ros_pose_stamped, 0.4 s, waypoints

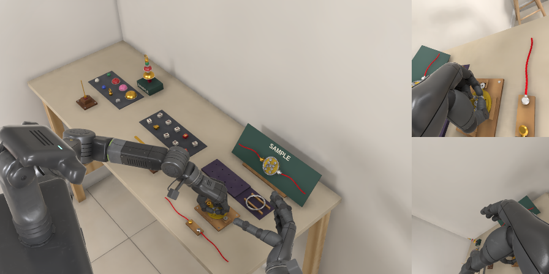R 467 -50 346, -28 94 17, 95 29 -5, 96, tips 15 -12 123, 21 106 124, 4 106 125, -13 107 122, -28 104 102. L 474 220 20, 6 -5 -100, -79 60 -8, 0, tips 17 -34 107, 19 -54 108, 7 -44 69, -10 -41 61, -21 -40 55. Camera 115 -667 1228, 26 69 -68, 92 -39 -4
right_pose: {position: {x: 0.4669, y: -0.0496, z: 0.3463}, orientation: {x: -0.398, y: -0.506, z: -0.442, w: 0.625}}
right_gripper: {position: 0.0960}
right_thumb: {thumb_x: 0.0149, thumb_y: -0.0120, thumb_z: 0.1231}
right_index: {index_x: 0.0211, index_y: 0.1056, index_z: 0.1242}
right_middle: {middle_x: 0.0039, middle_y: 0.1063, middle_z: 0.1253}
right_ring: {ring_x: -0.0125, ring_y: 0.1067, ring_z: 0.1216}
right_little: {little_x: -0.0281, little_y: 0.1044, little_z: 0.1022}
left_pose: {position: {x: 0.4738, y: 0.2196, z: 0.0203}, orientation: {x: -0.444, y: 0.895, z: -0.037, w: 0.016}}
left_gripper: {position: 0.0000}
left_thumb: {thumb_x: 0.0175, thumb_y: -0.0340, thumb_z: 0.1067}
left_index: {index_x: 0.0194, index_y: -0.0538, index_z: 0.1084}
left_middle: {middle_x: 0.0067, middle_y: -0.0439, middle_z: 0.0689}
left_ring: {ring_x: -0.0099, ring_y: -0.0410, ring_z: 0.0612}
left_little: {little_x: -0.0212, little_y: -0.0403, little_z: 0.0555}

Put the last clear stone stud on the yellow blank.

right_pose: {position: {x: 0.4670, y: -0.0493, z: 0.3462}, orientation: {x: -0.398, y: -0.506, z: -0.442, w: 0.624}}
left_pose: {position: {x: 0.4731, y: 0.2186, z: 0.0150}, orientation: {x: -0.444, y: 0.895, z: -0.037, w: 0.015}}
left_thumb: {thumb_x: 0.0175, thumb_y: -0.0363, thumb_z: 0.1058}
left_index: {index_x: 0.0193, index_y: -0.0515, index_z: 0.1069}
left_middle: {middle_x: 0.0067, middle_y: -0.0439, middle_z: 0.0691}
left_ring: {ring_x: -0.0100, ring_y: -0.0406, ring_z: 0.0617}
left_little: {little_x: -0.0209, little_y: -0.0404, little_z: 0.0554}
